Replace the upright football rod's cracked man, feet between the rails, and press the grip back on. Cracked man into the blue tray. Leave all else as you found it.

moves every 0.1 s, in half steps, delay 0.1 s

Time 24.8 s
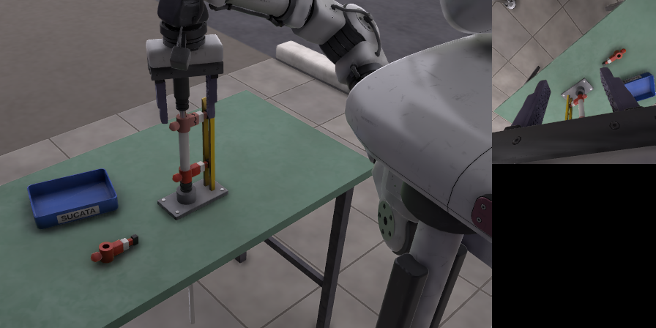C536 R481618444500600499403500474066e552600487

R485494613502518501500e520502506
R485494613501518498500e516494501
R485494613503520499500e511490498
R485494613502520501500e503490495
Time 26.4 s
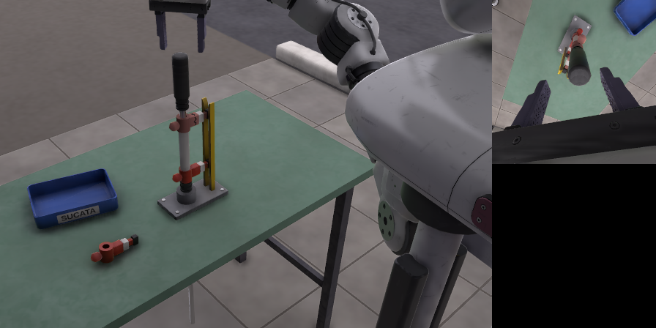C536 R473617510500600500401500513066e550599486

R492534504
R491560506
R493578503
R497582501
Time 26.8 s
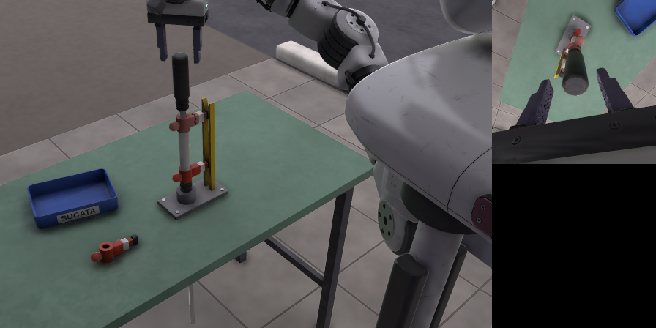C536 R471626511500600500401500513058e551602488

R500574500
R500556500
R500540500
R501520498
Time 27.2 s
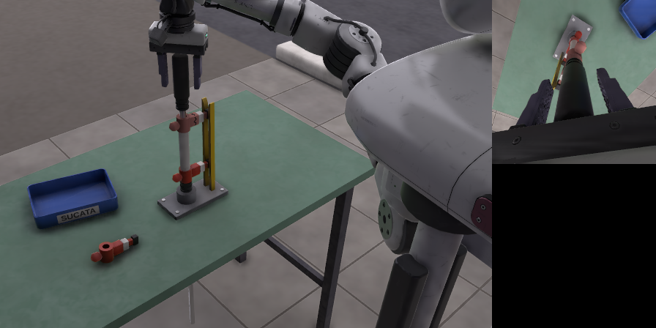C536 R471640511500600501401500513058e554609492

R501508498
hold
hold
R500500500498500499460
R500500500498500499460
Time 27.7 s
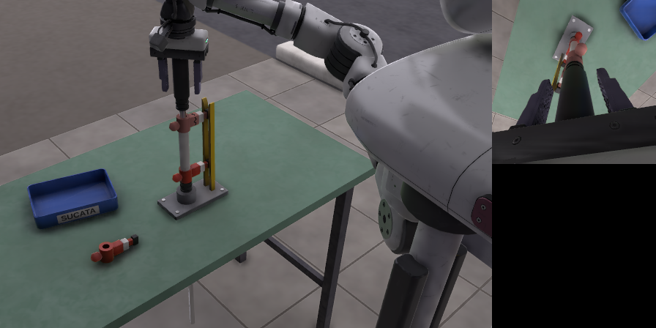C536 R471641511500600500401500513058e555611492

R500500500500500500460
R500500500500500500460
R500500500500500500460
hold
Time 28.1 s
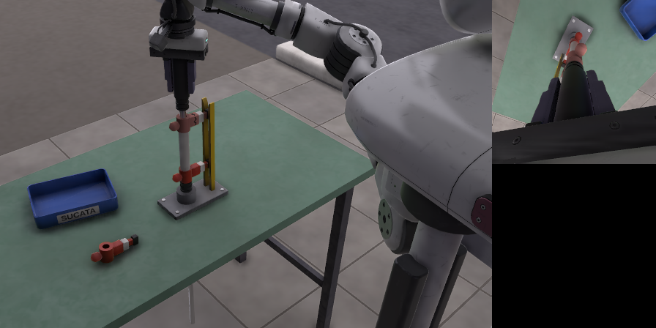C536 R471641511500600500401500513034e555611492

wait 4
R500490500
R500480500
R500468500
R500454500
R500452500
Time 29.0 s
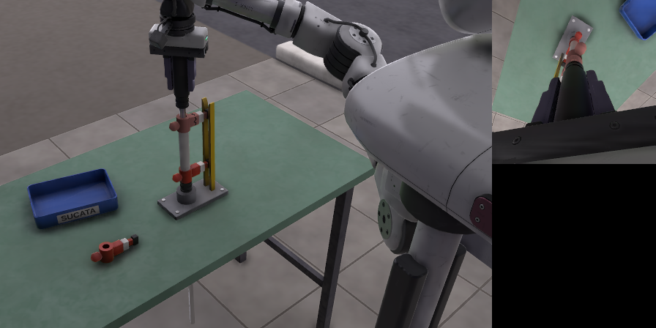C536 R471639511500600500401500513033e554609492

R499442502
R499430502
R500428500
R500440500
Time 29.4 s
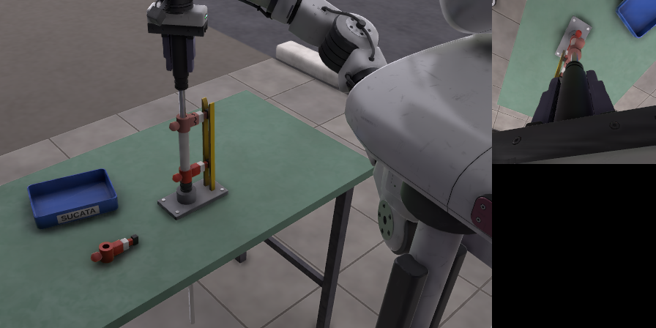C536 R471627511500600499401500513033e551604489

R500456500
R500476500
hold
hold
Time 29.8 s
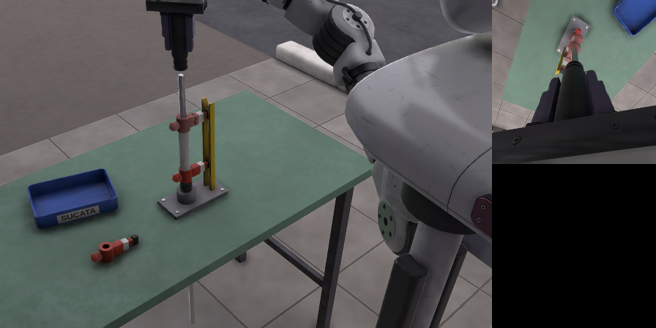C536 R471618511500600500401500513033e548599486

hold
R505504513500504500500
R511510527500508500500
R522526546500512500500
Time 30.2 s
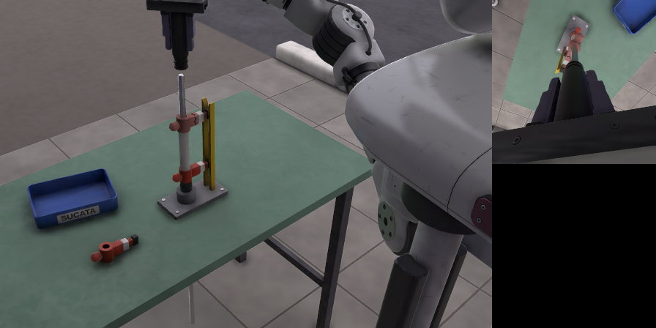C536 R471618511500600500401500513033e548599486

R529542561502514501500
R534558571502518501500
R534568571500520500500
R534578568500520500500
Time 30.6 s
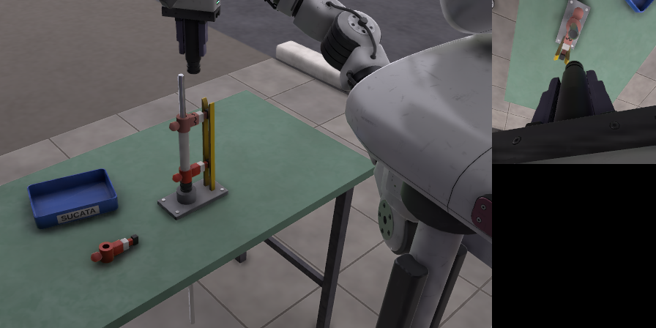C536 R477627524500600500403500525033e552603489

R534584564500520500500
R531590557500520500500
R529594553500520500500
R525596546502522501500
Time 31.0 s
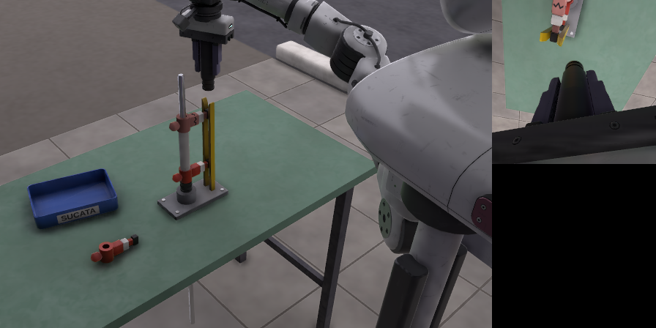C536 R484645537500600499408500539033e558612493

R524598540502522501500
R519602532500522500500
R514606526500522500500
R511608519500522500500
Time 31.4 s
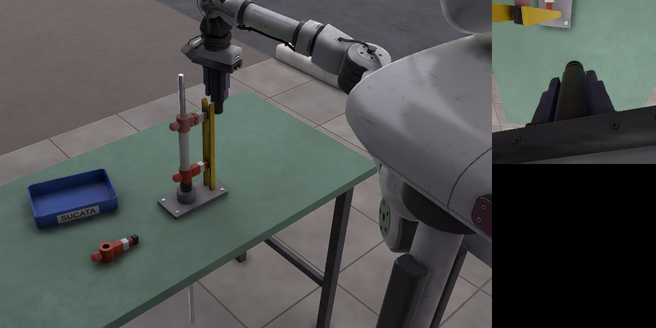C536 R488663544500600500414500551033e563622496

R509608516500522500500
R508608510500522500500
R504606508500522500500
R502596504500520500500
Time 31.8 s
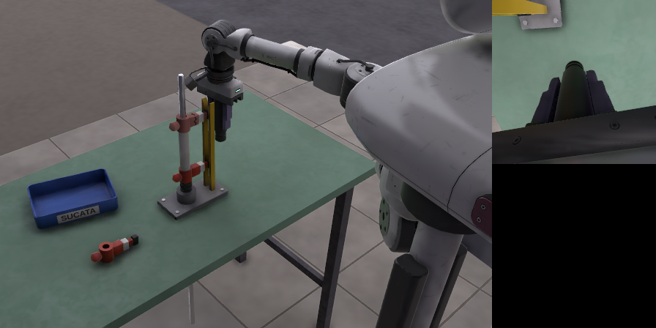C536 R490688548500600500424500566033e565633498

R501580503502516501500
R500560500502510501500
R502542501500506500500
R501532498
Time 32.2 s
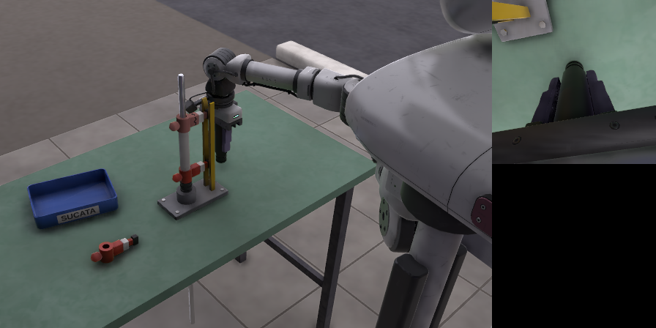C536 R490703549500600500431500573033e566641498

R500526500
R498516499
hold
hold
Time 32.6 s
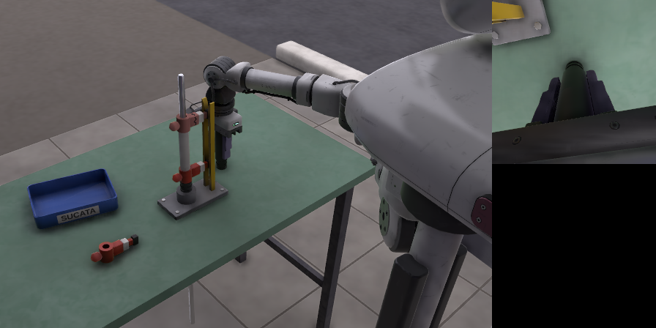C536 R490708549500600500432500573033e565644498

hold
R500500500500500500525
hold
hold
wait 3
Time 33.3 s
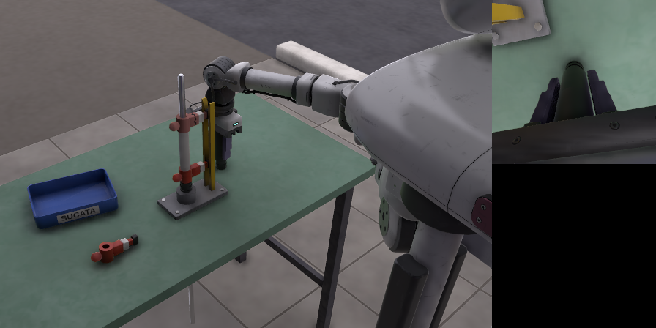C536 R490708549500600500432500573043e565644498

hold
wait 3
R502480501500500500486
R502458501
R500426500
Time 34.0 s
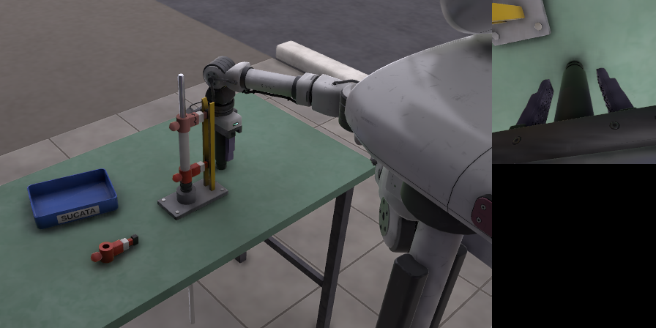C536 R490707549500600500432500573058e565643498

R500410500
R500408500
R500418500
R498418499498502503500
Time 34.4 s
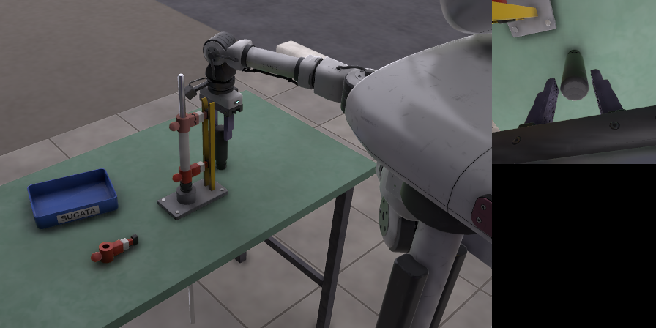C536 R490690548500600500432500573044e566635498

R496410495495502504500
R496398485494502506500
R489392473494502506500
R487394458493502507500
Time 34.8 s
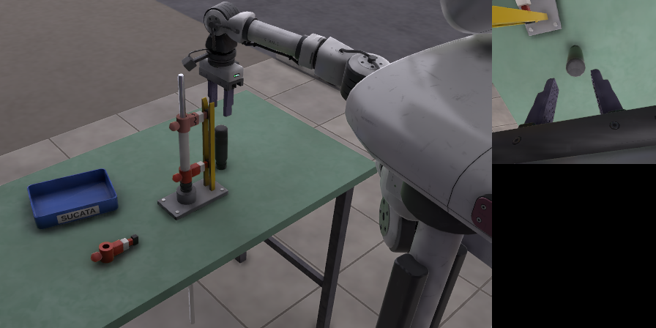C536 R490672547497600497433500574044e565626497

R483402440493502507500
R476418424493502507500e512472493
R470436412494502506500e508480496
R465466409494502506500
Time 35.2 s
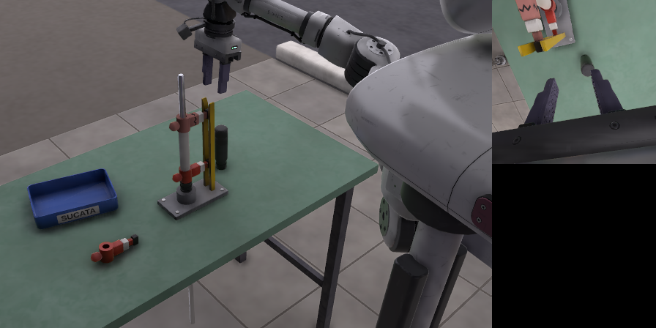C536 R487654538493600494434500575044e566618496

R466492414494502506500
R473522436494502506500
R478540461
R483558479496500502500
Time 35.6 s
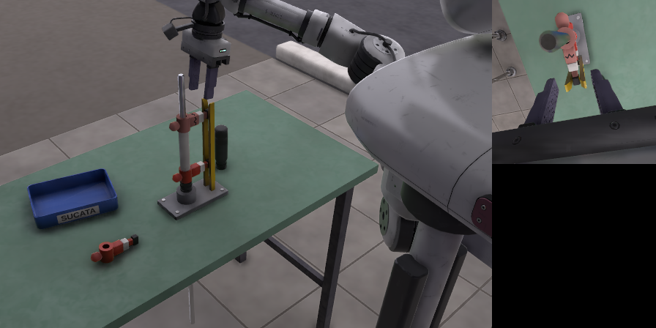C536 R480649519488599490435500576044e568618496

R486564486
R490558491
R493542493
R496522495
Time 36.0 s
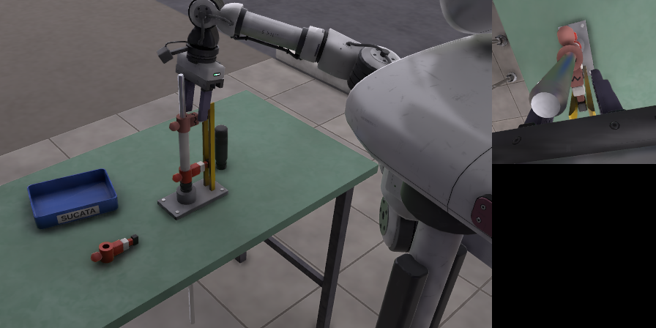C536 R477661516487598488435501576044e569624497

hold
R502502501
hold
hold
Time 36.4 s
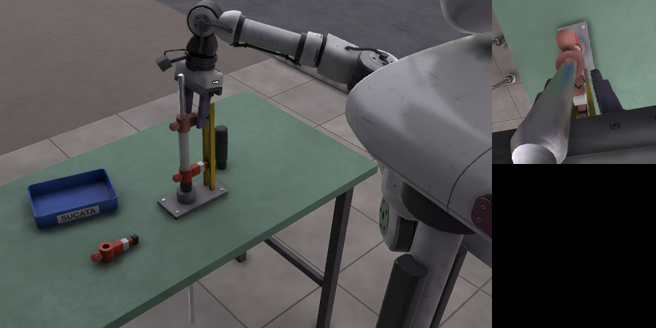C536 R476663515487598488435500576044e569625497

hold
R498498503
R497498505
R496500502
hold
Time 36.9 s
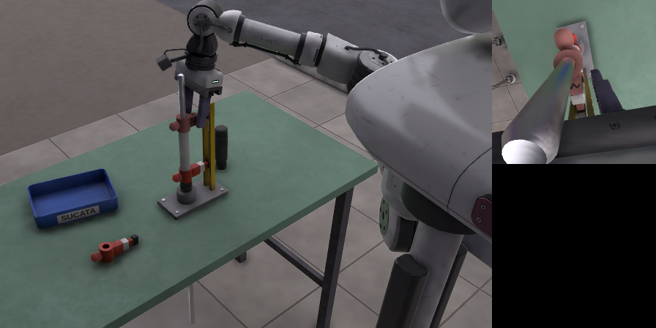C536 R476663516487598488435500576044e568625497

hold
R500500500
R500500500500500500468
hold
hold
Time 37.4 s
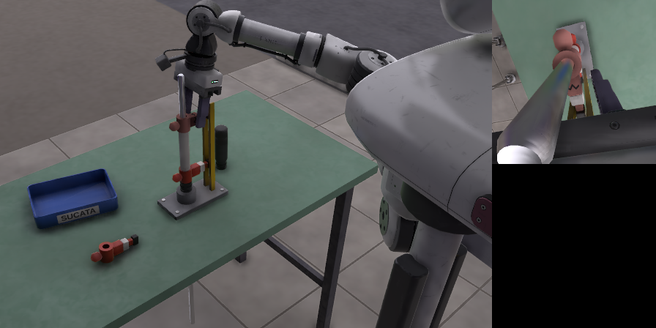C536 R476664516487598488435500576044e568625497

hold
hold
hold
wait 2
R500484500
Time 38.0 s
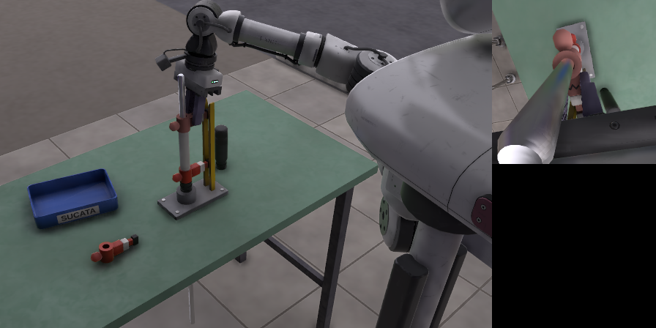C536 R476664516487598488435500576017e568625497

R500466500
R499446502
R499434502
R499422502
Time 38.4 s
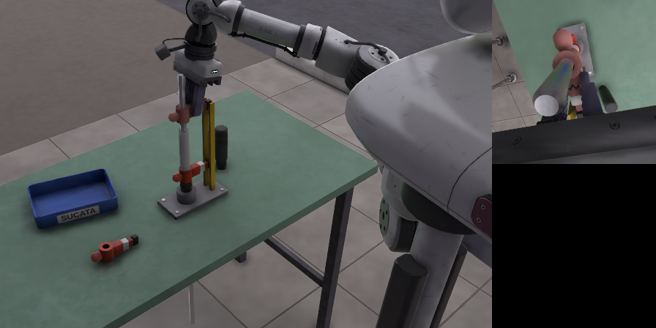C536 R476656516487598488435501576017e567622497

R501414503
R501412503
R501414503
R501424503
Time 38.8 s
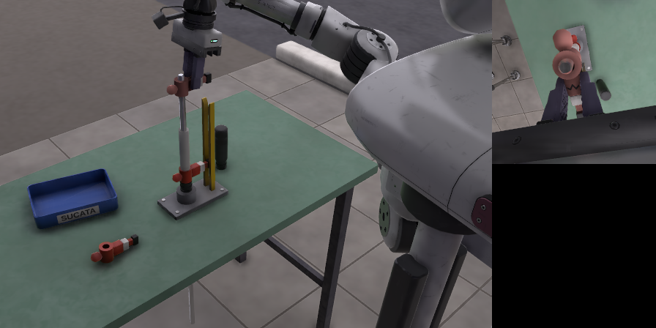C536 R476639516487598488434501576017e564614495

R499436502502502501500
R492456502502508501500
R482476502502516501500
R456502501499526502500
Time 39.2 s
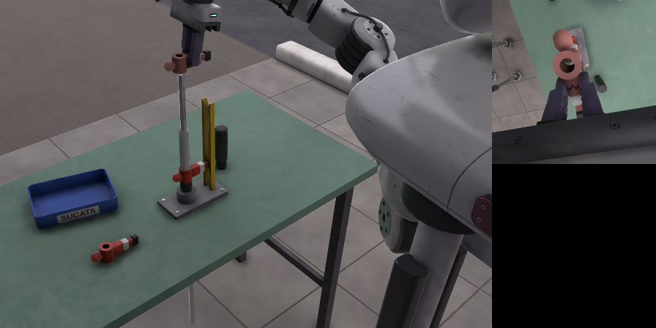C536 R475627516486598489437500578017e560607492

R434526501499534502500
R415546501499540502500
R408558501501540503500
R405564501501540503500
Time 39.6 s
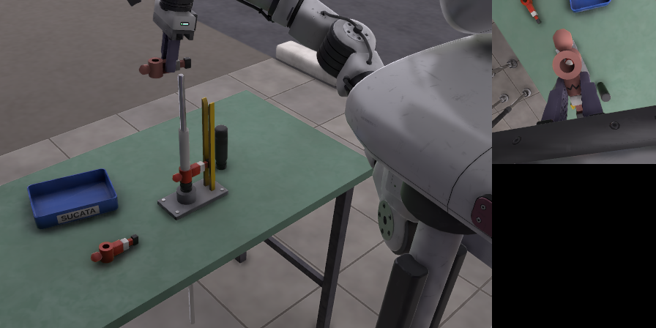C536 R461633516483598492458501591017e551608490

R408568501501538503500
R410570497501536503500
R412572494501534503500
R414574492501534503500
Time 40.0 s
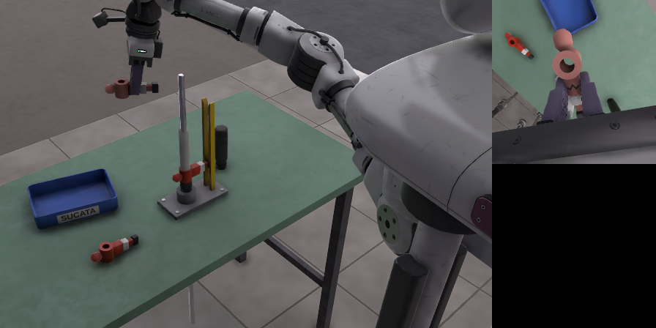C536 R442647516480598496483501599017e537613488

R417578490501534503500
R420580487502532504500
R424582485502530504500
R429586481501530503500
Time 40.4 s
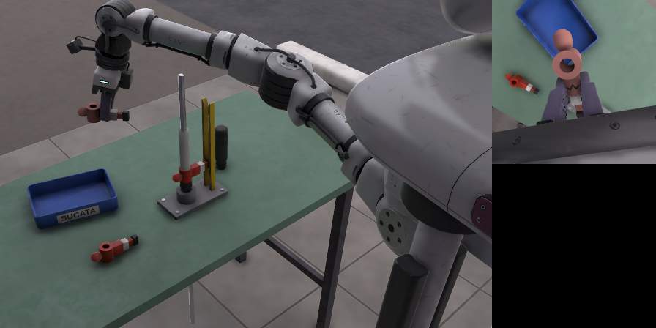C536 R426663514479598501506500600017e523620482

R434588480501530503500
R440594481501528503500
R448596484503528502500
R459596489503526502500
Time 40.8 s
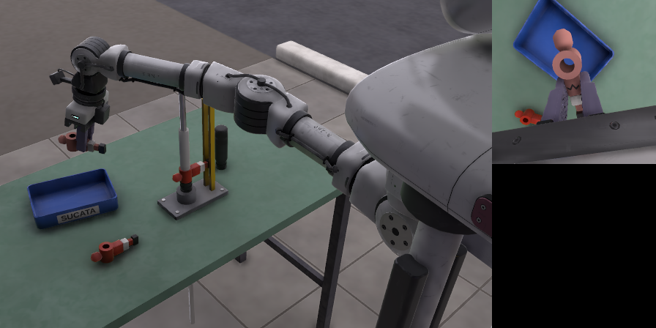C536 R413681510478597505527501596017e511629475

R471588493501522503500
R485570497501516503500
R494548498502512501500
R498524499
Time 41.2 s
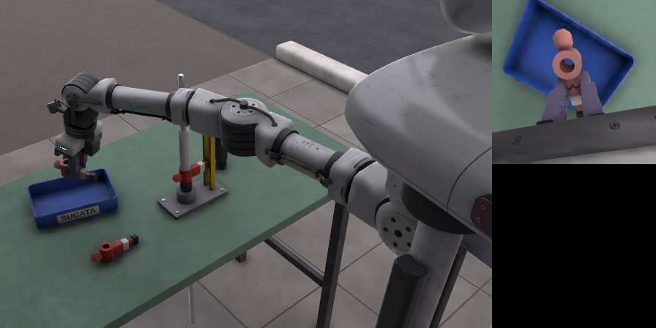C536 R408697509478597509539500592017e504639469

R500508500500502500500
hold
hold
hold
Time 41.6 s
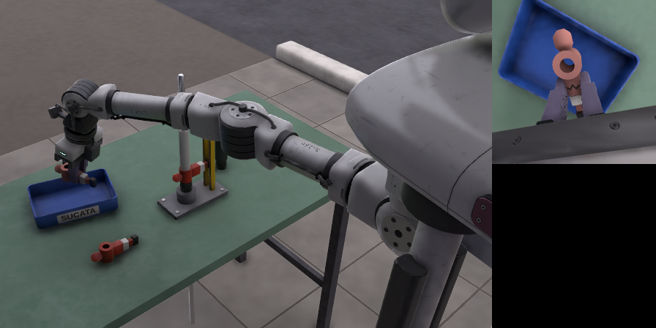C536 R408700508478597510542500591017e504640469

R500512500
R500528500
R500546500
R500552500
R500548500
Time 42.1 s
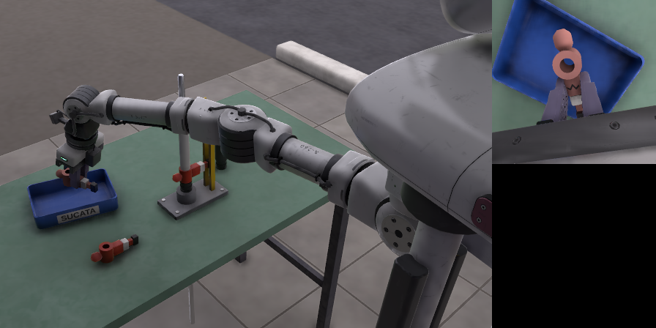C536 R408705509478597510542500591017e504643468

R499538497
R498528499
R500524500
R500514500
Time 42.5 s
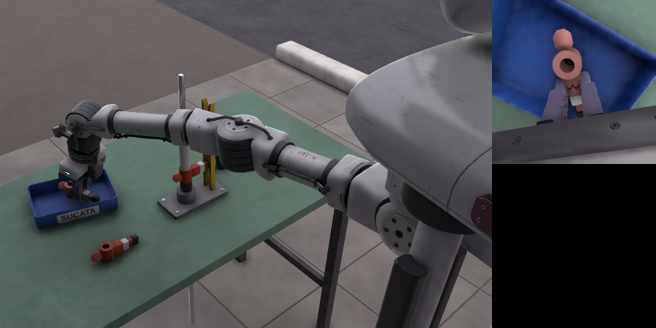C536 R408713508478597510542500591017e503647467

R500504500
hold
hold
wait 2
R500500500500500500523
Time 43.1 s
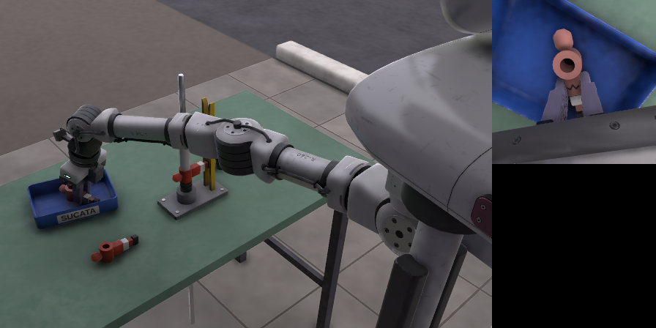C536 R408715508478597510542500591017e503648467

hold
hold
hold
hold
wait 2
